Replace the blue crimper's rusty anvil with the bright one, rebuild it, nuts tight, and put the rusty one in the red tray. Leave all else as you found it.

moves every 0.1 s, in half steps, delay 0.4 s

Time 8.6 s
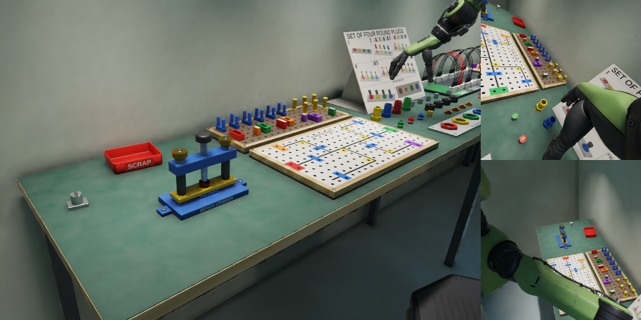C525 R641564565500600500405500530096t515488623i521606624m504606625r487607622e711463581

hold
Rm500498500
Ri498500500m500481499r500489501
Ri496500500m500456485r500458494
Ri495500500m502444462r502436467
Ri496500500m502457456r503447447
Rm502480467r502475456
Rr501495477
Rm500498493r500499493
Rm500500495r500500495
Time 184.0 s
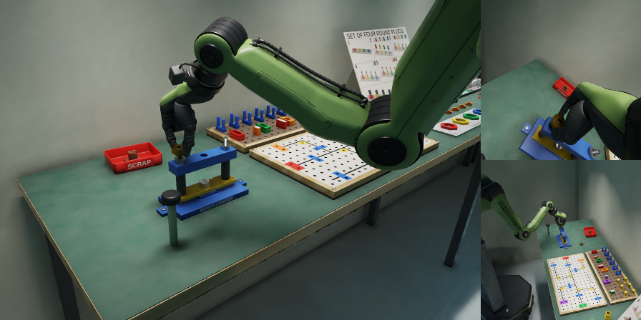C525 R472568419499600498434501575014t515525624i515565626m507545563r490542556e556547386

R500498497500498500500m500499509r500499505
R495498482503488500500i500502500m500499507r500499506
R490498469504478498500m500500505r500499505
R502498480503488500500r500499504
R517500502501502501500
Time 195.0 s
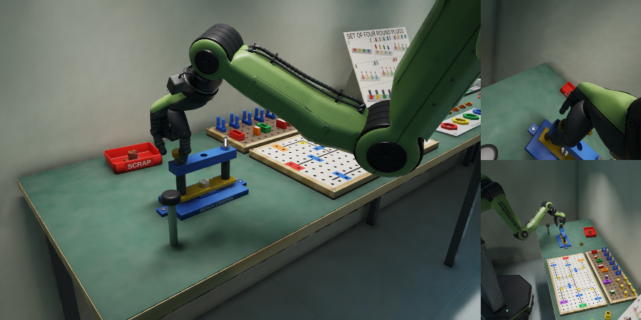C525 R470570414500600500425500566024t515520624i515574625m507543574r490540566e556548382

R448498462500476500500
R484498449500478500500t505502500
R523498459t506506500
R549500498500510500500t502502500
R552500538499524501500t500501500
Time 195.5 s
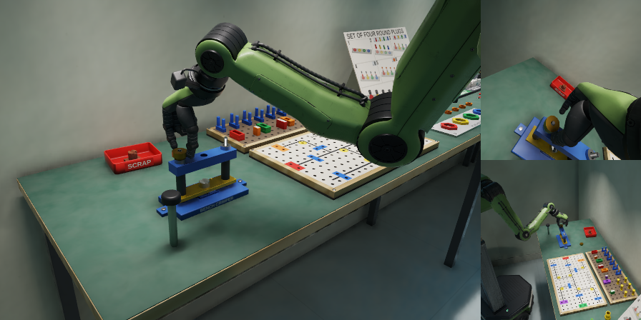C525 R471570422500600500432500573026t511518624i515573625m507543574r490540566e555546387

R517502550500522500500t499500500
R477502541
R451498502500490500500
R447500466501474499500
R470498468507470495500
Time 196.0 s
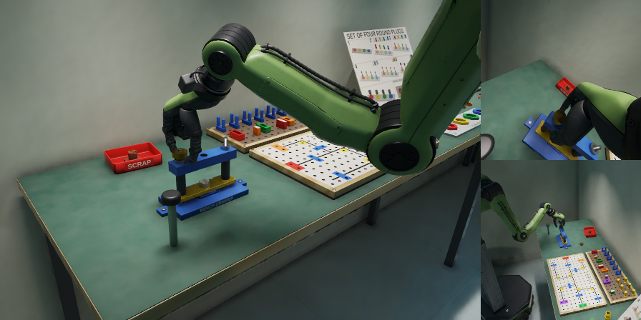C525 R475570418500600500431500573025t516520624i515578626m507543574r490540566e560548386

R495496488514470491500t506507500
R513500498516472488500t503504500
R518500500516472488500
R520500499518472489500
R515500498516474490500t498502499
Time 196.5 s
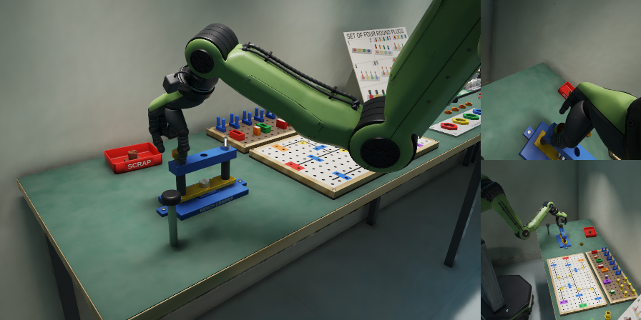C525 R467570418502600502424500565026t514517624i515574625m507543574r490540566e552547384

R507500498510484495500t498500500
R501500499t498499500
hold
R500500500500500500500
hold
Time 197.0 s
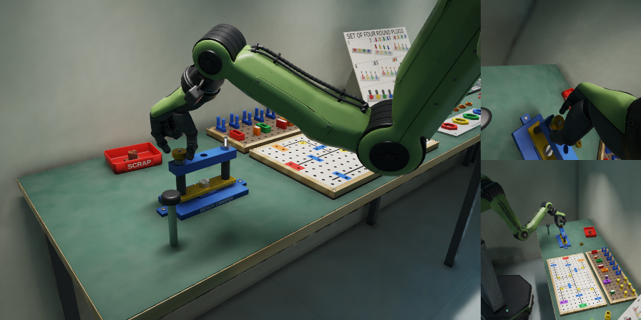C525 R471570418510598519410500543022t517521624i515574625m507543574r490540566e556548383

hold
Rt500505500i500496500
R500502500
Rt500505500i500496500
Rt500504500i500496500
Rt500504500i500496500
Rt500504500i500496500
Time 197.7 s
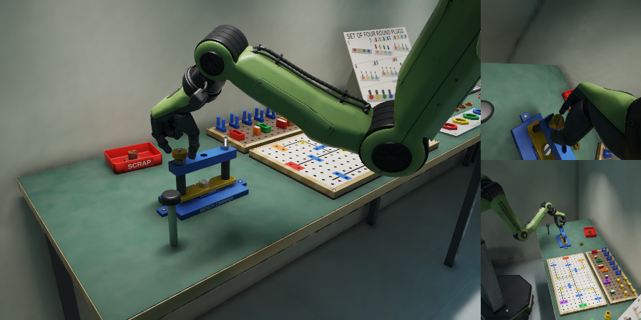C525 R472570418509597521409500541020t515522624i515572625m507543574r490540566e556548383

Rt500499500i500496500
R500500500500502500500t500502500i500499500
R500500500495510503500t500510498i501492498m500500498r500500499
R501500501489520506500t501520494i502484495m500500497r500500497
R500500503486524507500t502524492i503478492m500500497
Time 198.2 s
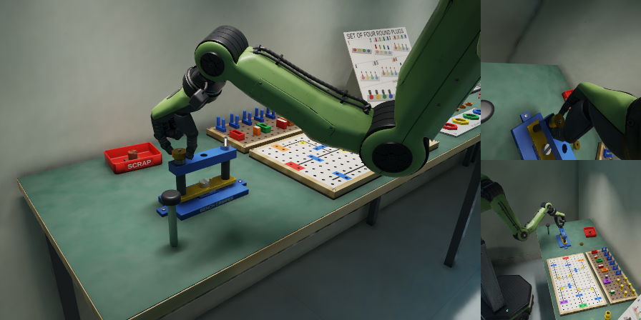C525 R472570418509597521409500541014t515527625i515567625m507543574r490540566e556548383

R500498503488524508500t503522492m500500497r500500497
R502498504488524508500t504523492i504478492m500500497r500500497
R502498504488524508500i504479493m500500497
R502498504489524509500m500500497r500500497
R503498503488524511500
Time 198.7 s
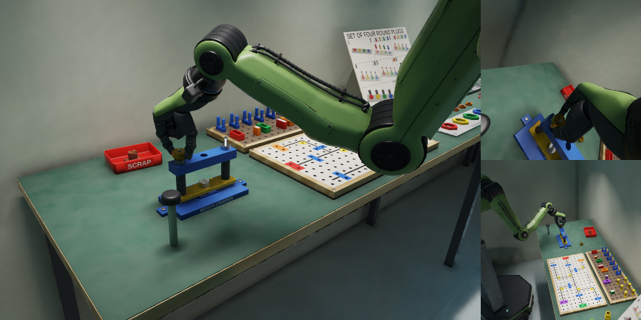C525 R472570418508599512416500554011t513529624i515565625m507543571r490540563e556548384

R503498503489524512500t507523493m500500497r500501497
R503500503491522510500
R501500501495514506500m500500497r500501498
hold
R500500500500500500500t507523492m500501498r500501498
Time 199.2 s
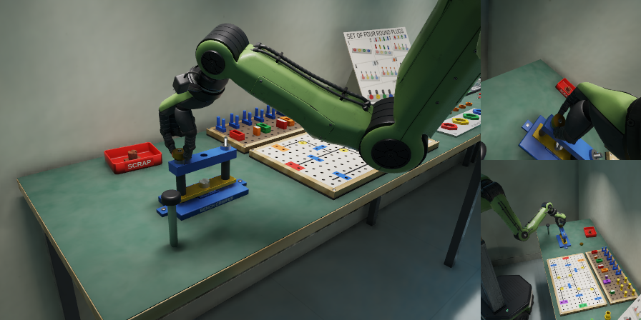C525 R472570418500600500430500571010t512529624i517565625m507544567r490540560e557547385

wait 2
R500498500t504512497i500489497
Rt499500500i500499500m500499501r500499501
Rt500498500i500501500
R500498500t500497500i500503500
Rt501497500i501504500
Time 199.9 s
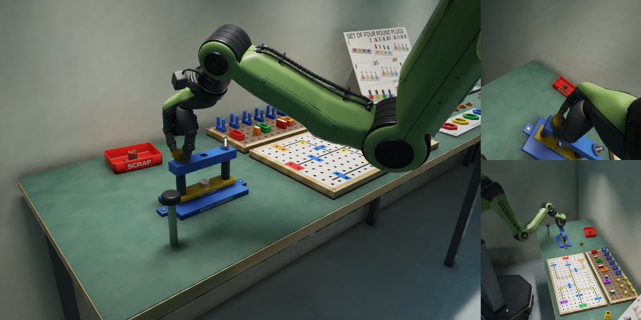C525 R472570418496600497436500577011t513529624i517565625m507545563r490542556e558547385

R500496500t501491500i500508500m500500502r500500502
R500486500500502500500t501491500i499508500m500500506r500499505
R501474501500504500500t501493500i498505500r500499506
R502472507500506500500t501497500i498502500m499500506r500499506
R503478518500510500500m499500505r500500504
R505492534501514499500t501500500r500500503
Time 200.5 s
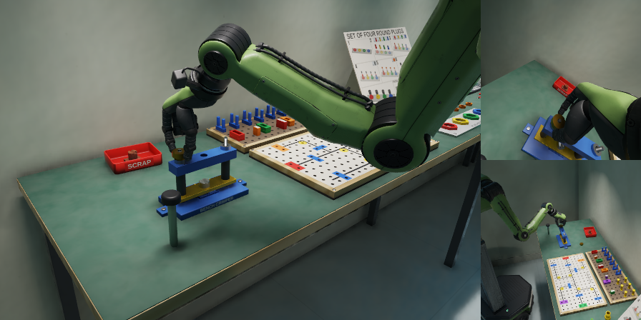C525 R472570418496600497436500577019t513524624i517571625m507544565r490541557e558547386

R512510550500518497500
R514522571501524499500
R518530588501528499500
R519542594503526497500
R520552592503524497500
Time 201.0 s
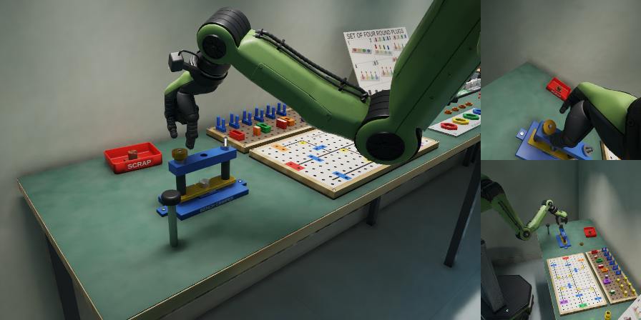C525 R473564422496600497442500581028t514517624i515576625m506543573r490540565e556545389

R520560589501520499500
R518564585501514499500
R518562580501510499500
R516554573501508499500
R513544554501504499500
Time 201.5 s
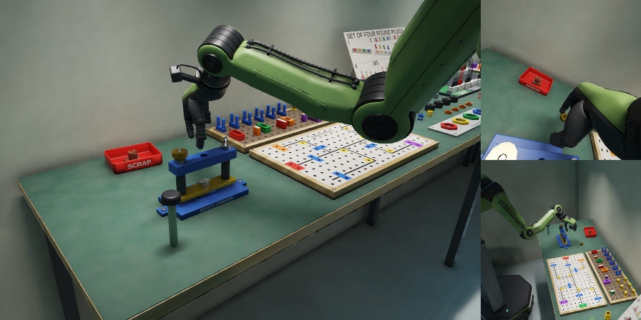C525 R477574445498600499462500593028t515517624i515576625m506543574r490540566e557540399

R508530536
R505516518
hold
R503500500500500500500
hold
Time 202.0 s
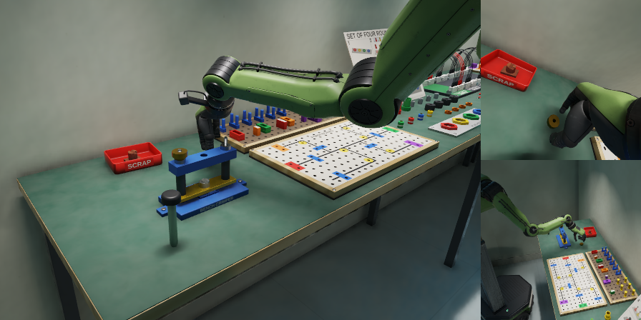C525 R481590465500600499472500596028t515517624i515576625m506543574r490540566e553536404

hold
R493510499500496500500t500505500i500496500
R489520498500492500500i500495500
R491522498500492500500t500505500i500495500
R497518497500494500500t500505500i500495500
R499510499t500504500i500495500
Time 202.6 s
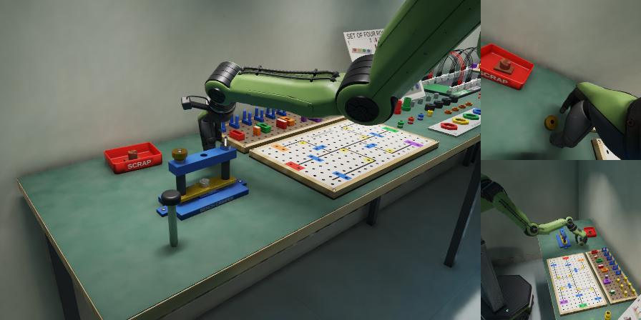C525 R482592467500600500472500596028t515517624i515576625m506543574r490540566e552536404

Rt500504500i500495500
Rt500505500i500494500
Ri500494500
Rt500501500i499499500
R501498499t501505498i501494498
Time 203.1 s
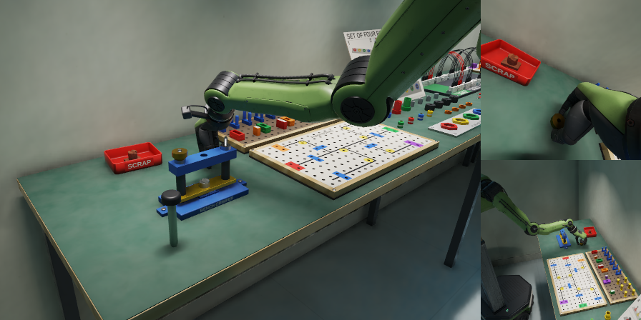C525 R480597467500600500467500594018t515524625i515570626m506543574r490540566e550536403

R501488499500502500500t501511497i501489496m500500497r500500497
R501472499500504500500t501515496i502485495
R506456487500508500500i502487496r500500497
R512442471500510500500t501515496m500500497r500500497
R519430458500512500500m500500497r500500497
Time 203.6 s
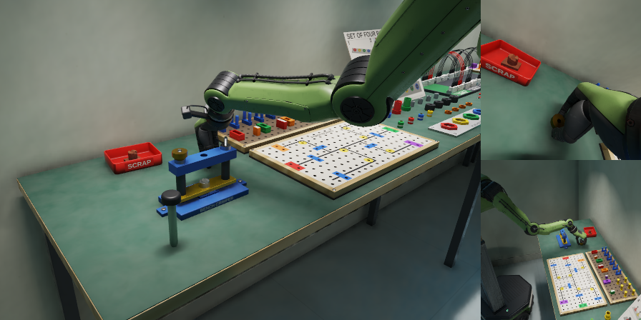C525 R480597466500600500467500594014t515526625i515566626m506543574r490540566e550536403

R521420449500512500500m500500497
R523420443500512500500m500500497r500501497
R523424440499510499500
R525434439499506499500m500500497r500501497
R526448437
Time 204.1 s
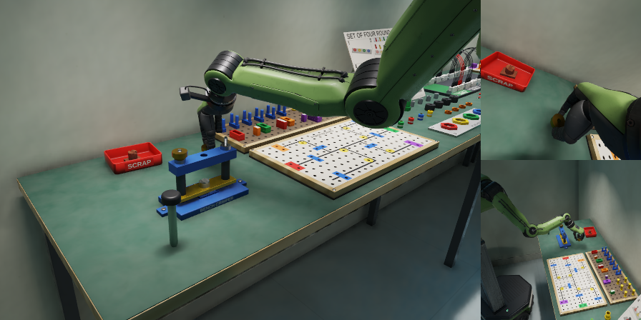C525 R482584461500600500474500597012t515527624i516565625m506543569r490540561e556537404

R523468440499496499500m500500497r500501498
R521488446499492499500
R516502458499490499500
R510508474499492499500m500502499r500501499
R503506487
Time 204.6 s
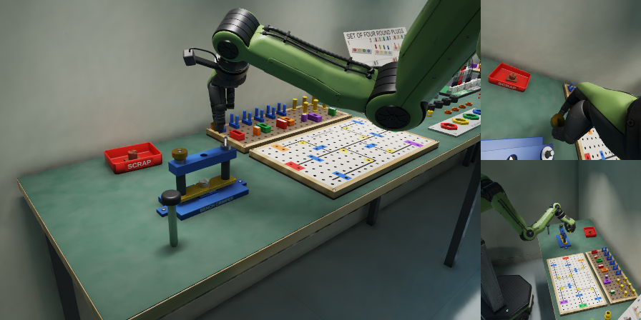C525 R489565445499600501481499598012t515527624i516565625m506543565r490541557e564538404

hold
hold
hold
hold
hold
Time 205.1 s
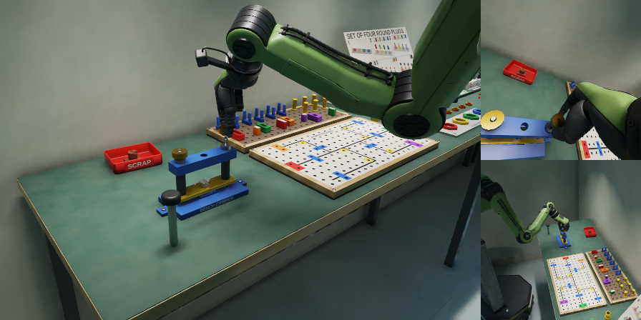C525 R493564436500600500475500597013t515527624i516565625m506545563r490543555e570540401

hold
R500502500499506504500
R503506500499510507500
R503508500499506504500
R500506500
R499508499
R500508500500498500500
R500504500
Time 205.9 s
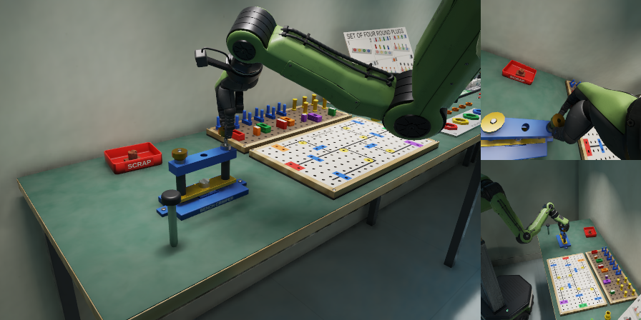C525 R493565436498600499478500598013t515527624i516565625m506545563r490543555e570540401

hold
hold
R499506499500498500500t501507498i501493498
R501512499t501500500i500499500
R501510499500498500500t500498500i500501500
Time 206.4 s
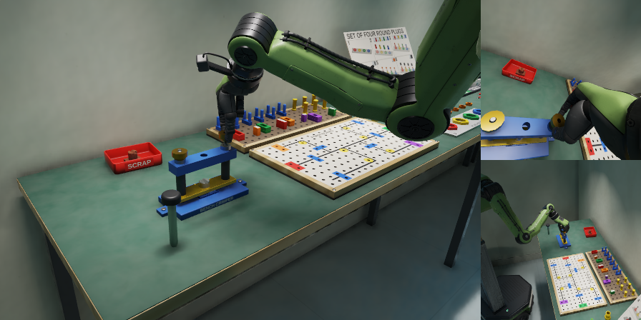C525 R493567436497600499478500598013t515527624i516565625m506545563r490543555e571541400

R500504500t500497500i500503500
Rt499496500i500504500
Rt500495500i500506500m500499503r500499503
Rm500499506r500498506
R497500497500498500500r500497507
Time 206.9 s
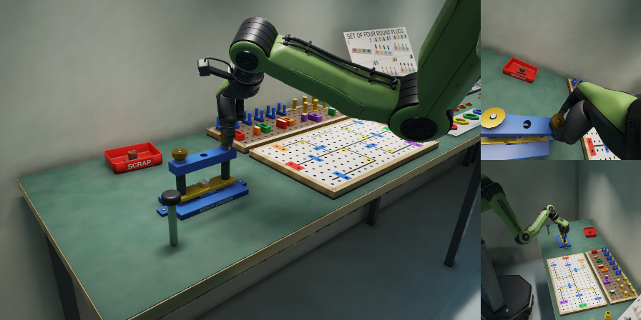C525 R494569436497600499477500597015t515526624i516567625m506545563r490543555e572541400

R485498487501484499500i499502500m500500506r500498506
R475498477503474497500m500500505r500500505
R492498482503482497500m500499505
R517500493501498496500
R533500499500510497500m500500502r500500501
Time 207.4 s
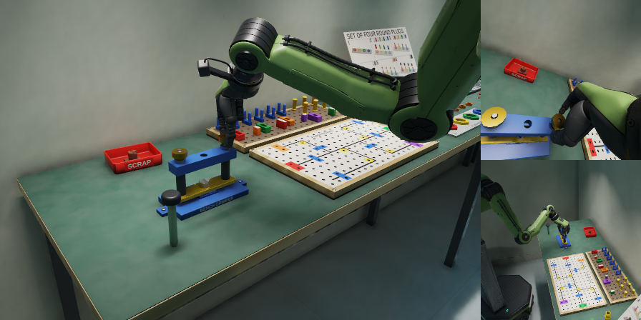C525 R493569435497600499475500597023t515521624i516573625m506544568r490540561e572541400

R540500500500514500500m500500501
R543502482500504497500i500495499
R537500461501490496500
R506498442499476501500i501493499
R471498439496472507500i501493500
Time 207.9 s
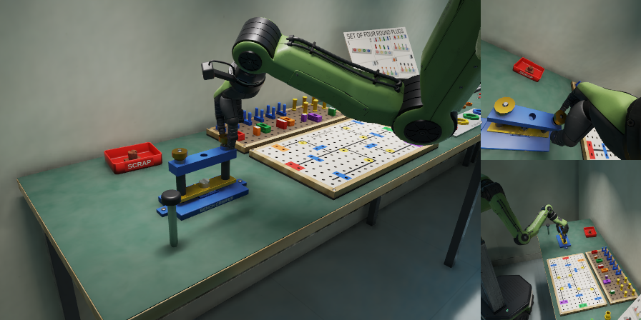C525 R495569433500600500469500595026t515520624i515578626m506544574r490541566e573542399

R444500488497482503500
R439502545500498497500i500500501
R471502557500514497500i500502500
R513500543500522500500
R538498523501524501500
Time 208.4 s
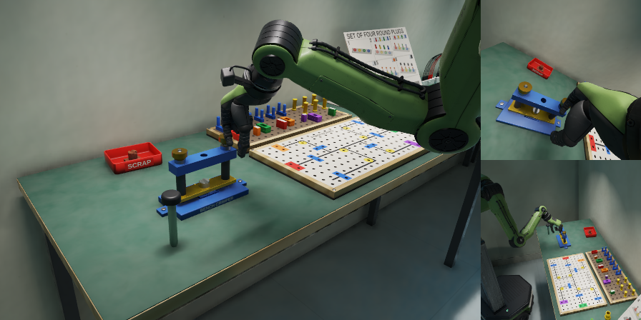C525 R497568422498600500456500590023t515520624i515572625m506543574r490540566e580543394

R546500506500518500500
R544500483501504496500
R537500461501490496500i500494500
R509500441499476501500i500492500
R475498438496472507500i501491500
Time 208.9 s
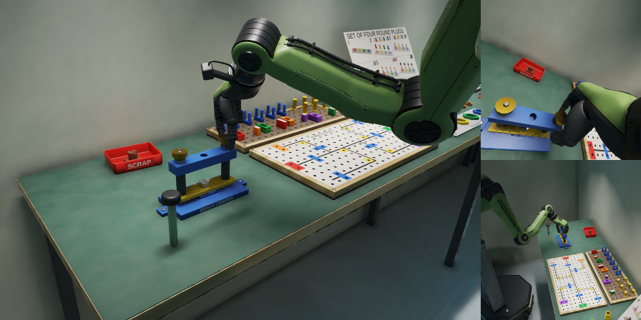C525 R495569433500600500469500595026t515520624i515578626m506543574r490540566e573542398

R444498485499482504500
R437502541501498499500i500499500
R472504556500512497500i500502500
R513502543500522500500
R538498523500524500500i500502500
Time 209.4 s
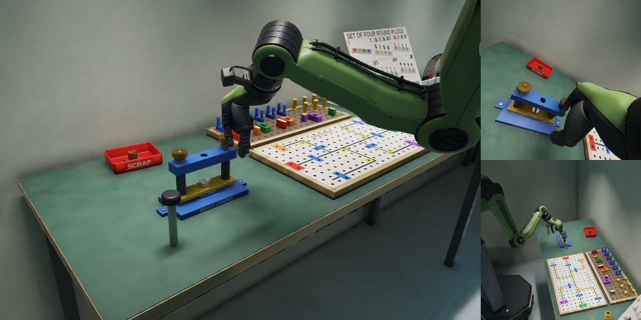C525 R497569422499600499456500590023t515520624i515572626m506543574r490540566e580543394

R544498504501518499500
R544500483503504497500
R537500461501490496500i500494499
R510498440499476501500i500492499
R473498436496472507500i501491499
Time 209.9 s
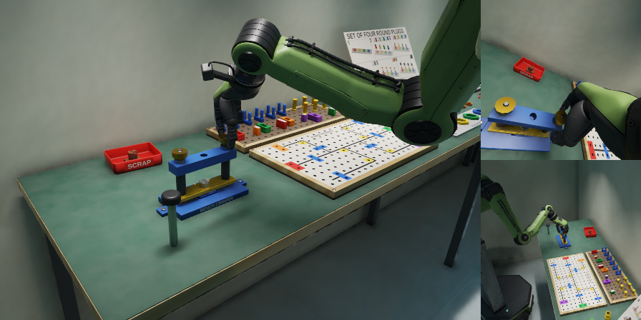C525 R495569433500600500469500595026t515520624i515578626m506543574r490540566e573542398

R444500485499482504500
R437502541501496499500i501499500
R472502556500512497500i500502500
R515500543500522500500
R538498523500524500500
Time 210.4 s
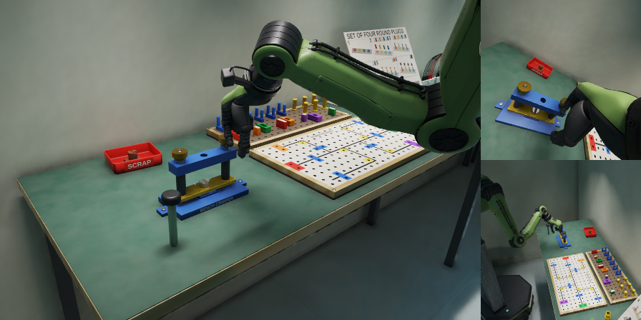C525 R497569422498600499456500590023t515520624i515572625m506543574r490540566e580543394

R544498504500518500500i499500500
R544500483501504496500
R537500461501490496500i500494500
R509500441499476501500i501492500
R475500438496472507500i501491500
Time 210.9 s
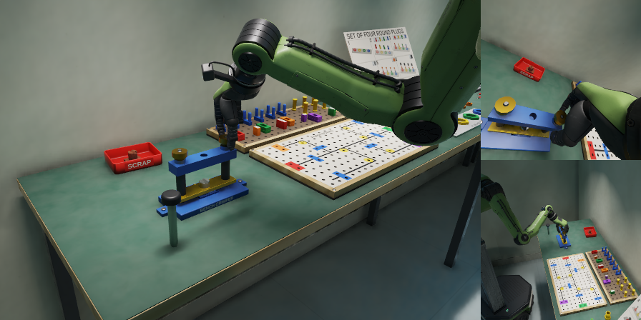C525 R495569433500600500469500595026t515520624i515578625m506543574r490540566e573542398

R445500484499482504500i502493500
R437500541501496499500i500499500
R469502556500512497500i500502500
R513502543499522499500i500503500
R538498523500524500500
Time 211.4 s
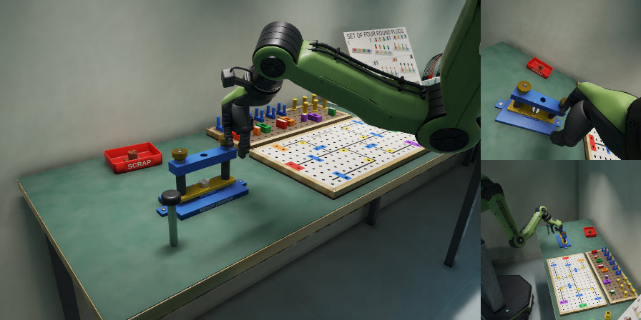C525 R497569422498600499456500590023t515520624i515572625m506543574r490540566e580543394

R544498504500518500500
R544500483503504497500
R539500462501488496500i499494499
R510498440499476501500i500492499
R473498436496472507500i501491499
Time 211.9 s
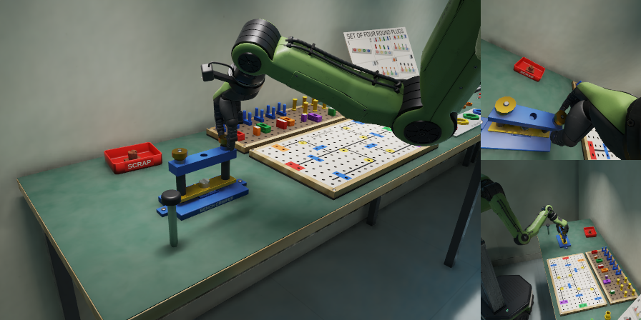C525 R495569433500600500469500595026t515520624i516578626m506543574r490540566e573542398

R445500484499482504500i502493500
R437502541500498497500i500499500
R471502557500512497500i500502500
R514500542500522500500i500503500
R538498523501524501500
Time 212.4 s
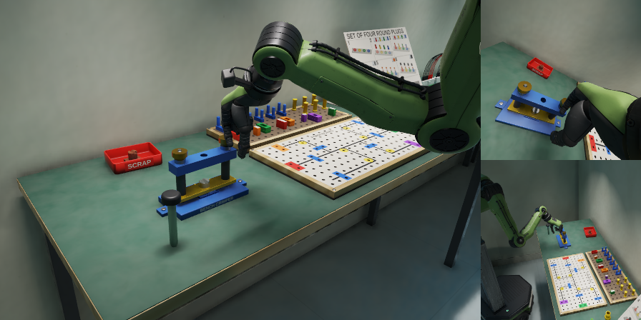C525 R497569422498600500455500590023t515520624i515572625m506543574r490540566e580543394

R544498504500518500500
R544500483i499496500
R540500466500498500500i499493500
R531500468i500491500
R515498484i501492500
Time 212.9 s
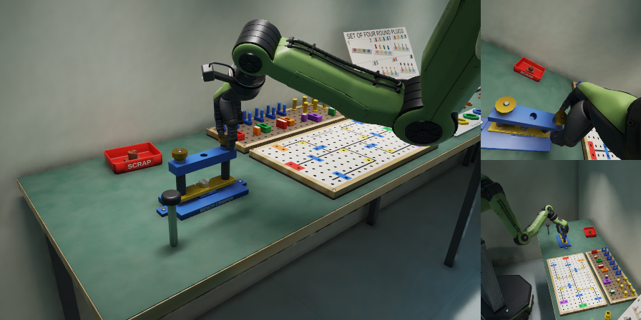C525 R495569433500600500468500595026t515520624i516578625m506543574r490540566e573542398

R496500520499510499500i500499500
R479502551499518499500i500501500
R462502543500506500500i500502500
R453500520500490500500
R468498503500488500500i500501500
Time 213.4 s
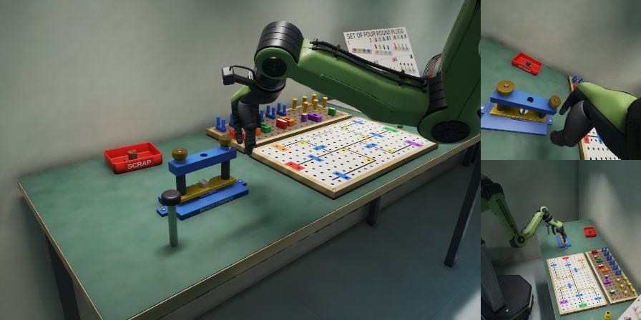C525 R502569428500600500470500595022t515520624i515572626m506543574r490540566e582541398

hold
hold
hold
hold
hold
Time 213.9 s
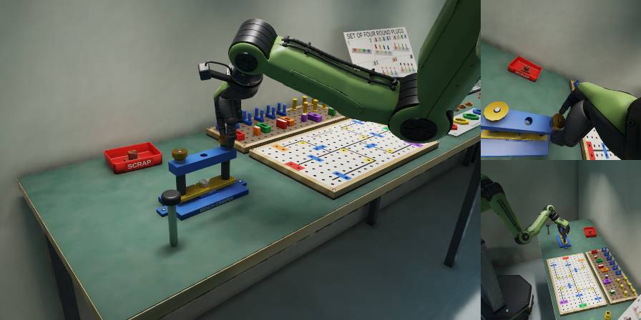C525 R493569436500600500470500595023t515520624i515574626m506543574r490540566e572541399

R485500487500488500500
R476500479500480500500
R493500483500490500500
R517500493500504500500
R533500499500514500500
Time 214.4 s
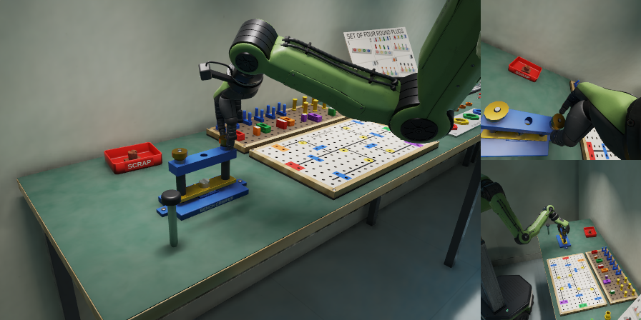C525 R493570435500600500469500595024t515520624i515574626m506543574r490540566e572541399

R540500500500516500500
R541502483500504497500i500495499
R537500461501490496500i500493499
R509498441499476501500i501491499
R474498439496472507500i501491499
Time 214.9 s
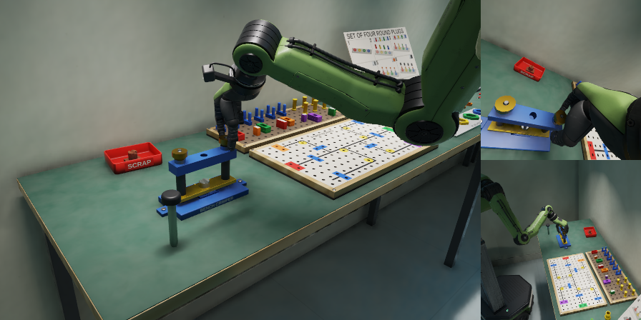C525 R495569433500600500468500595026t515520624i515579626m506543574r490540566e573542398

R445500486497482503500i501496500
R439502542500498497500i500501500
R471502557500512497500
R513502543500522500500i500503500
R537498525501524501500
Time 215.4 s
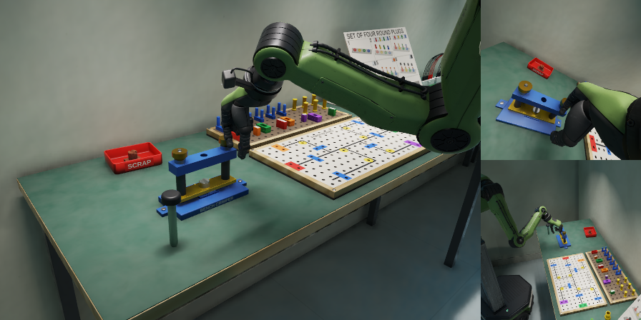C525 R497569422498600500455500589022t515520624i515571625m506543574r490540566e581543394

R544498507500518500500
R544500483i499496500
R539500468500500500500i499494500
R529500480500502500500i500492500
R510500509500510500500i501493500
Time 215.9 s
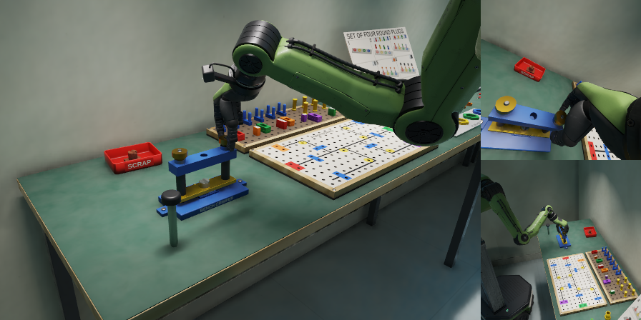C525 R495570433500600500468500595026t515520624i516578625m506543574r490540566e573542398

R480502547500516497500i500499500
R456500568500512497500
R436500539500494500500
R435498496499476504500i500501500
R465496461500472506500
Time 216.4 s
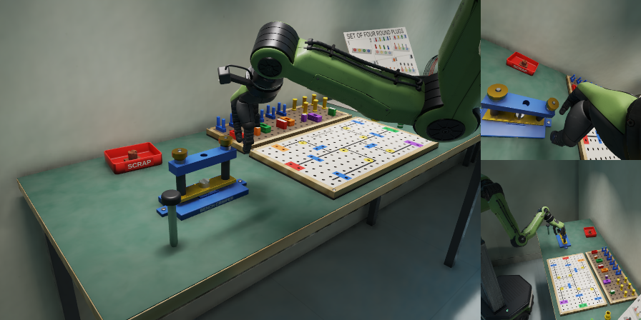C525 R501570432500600500474499597023t515520624i515572625m506543574r490540566e581540399

R506498451501482501500t504506500
R545502476500504497500t501502500
R563500510501522496500
R538502536501526496500
R496500544500518500500t500499500i500495499
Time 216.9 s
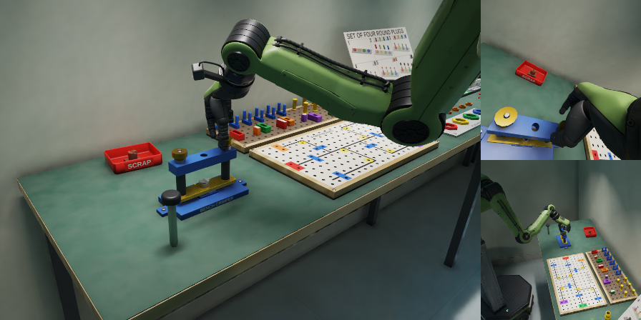C525 R489570434499600500463500593024t515519624i515574625m506543574r490540566e568542398

R455500524499498501500i500499500
R439500491499478504500
R464498463499474504500
R504498453501482501500t504505500
R547500477501502499500t501502500
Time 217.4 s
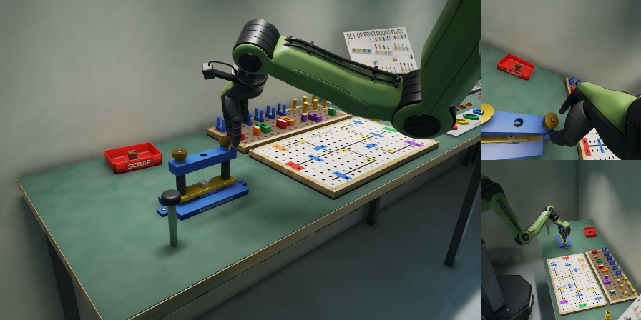C525 R495570439501600500477500597024t515520624i515574625m506543574r490540566e573540401

R563500510501522496500t500501500
R536502537501528496500
R494500546500518500500i500495499
R453500523499496501500i500498500
R437500490499478504500i500499500
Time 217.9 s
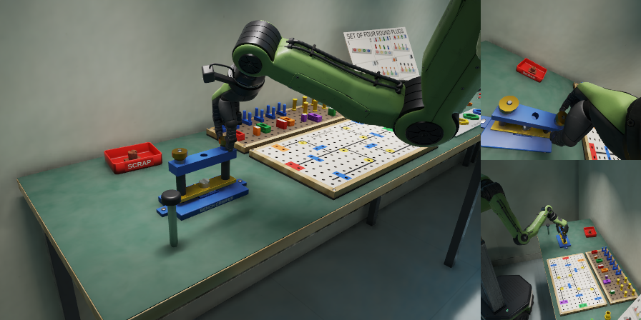C525 R495570433500600501467499594026t516520624i515579626m506543574r490540566e573542398

R464498463499474504500
R506498454501482501500t504505500
R547500477501502499500
R561500509501522496500
R538502536501528496500t499500500
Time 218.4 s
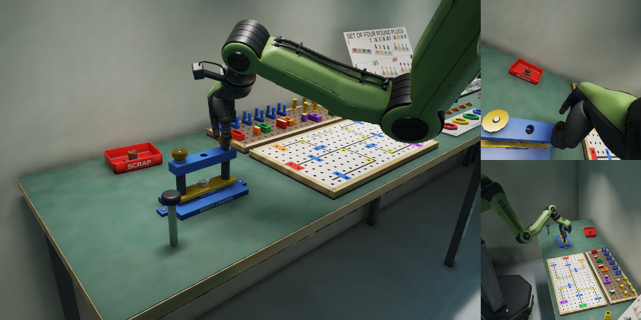C525 R489570437499600500467500594026t513517624i515574626m506543574r490540566e568541399

R494500546500520500500i500495499
R455500524499496501500i500499500
R437500493499476501500
R461498484503468497500t505502500
R492496491506470487500t506506500
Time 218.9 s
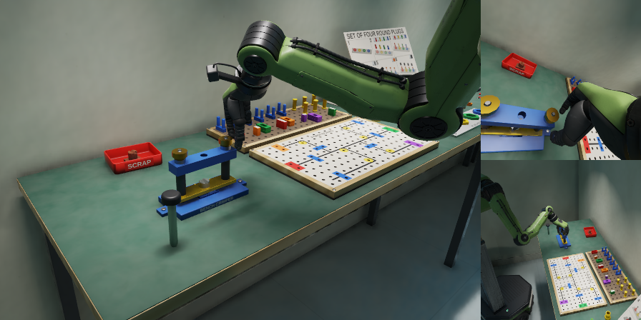C525 R498570437501600501476500597024t515520624i515574626m506543574r490540566e575540400

R512498492507470483500t502502500
R515500492509470484500
R515500492512468484500t498501500
R512500492510470485500t499500500
R508500494505482491500t499500500
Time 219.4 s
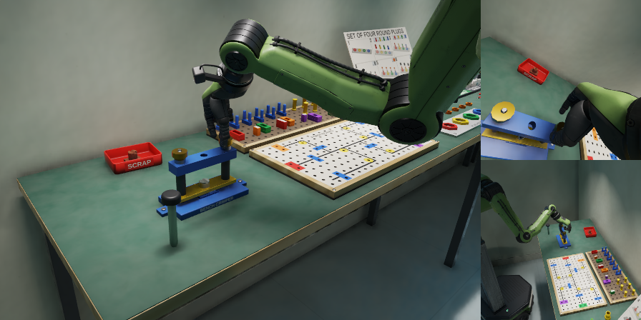C525 R489570437507600503456500590024t516519625i515574626m506543574r490540566e568541399

hold
R500500500500500500500
hold
hold
Rt500504500i500495500
